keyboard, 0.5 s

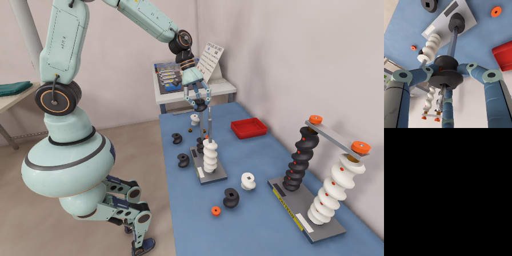R 14 330 673, 27 91 -32, 83 -5 56, 38, tips 0 -26 146, 23 13 146, -24 13 146. Base. Camera 619, -4 56 83, 100 7 0

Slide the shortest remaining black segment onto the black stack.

> d7 f11 w3 i3 l1 z26 thumb 0 -18 0 index 9 5 0 middle -8 4 1
